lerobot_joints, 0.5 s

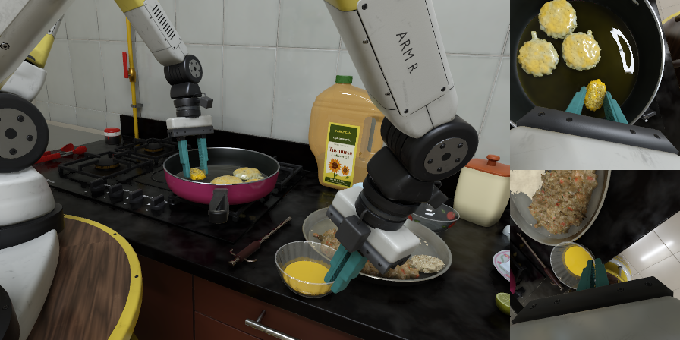R joints 6 35 4 103 9 47 -23, 577 -103 906, -9 32 -94, 23 -91 -33, 5. L joints 42 19 5 119 8 43 -119, 438 368 929, 7 -26 -96, -97 -25 0, 38. Camera 306 -454 1229, 32 89 -33, 94 -33 5
{"right_j1.pos": 5.8, "right_j2.pos": 35.2, "right_j3.pos": 4.4, "right_j4.pos": 103.4, "right_j5.pos": 9.4, "right_j6.pos": 47.0, "right_j7.pos": -22.9, "right_grip.pos": 5, "left_j1.pos": 42.3, "left_j2.pos": 18.7, "left_j3.pos": 5.2, "left_j4.pos": 118.6, "left_j5.pos": 7.6, "left_j6.pos": 43.4, "left_j7.pos": -118.7, "left_grip.pos": 35}

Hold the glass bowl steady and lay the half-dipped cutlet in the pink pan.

{"right_j1.pos": 5.6, "right_j2.pos": 35.2, "right_j3.pos": 4.3, "right_j4.pos": 103.4, "right_j5.pos": 9.2, "right_j6.pos": 46.9, "right_j7.pos": -22.7, "right_grip.pos": 6, "left_j1.pos": 42.2, "left_j2.pos": 19.0, "left_j3.pos": 5.3, "left_j4.pos": 119.0, "left_j5.pos": 7.6, "left_j6.pos": 42.3, "left_j7.pos": -118.8, "left_grip.pos": 53}
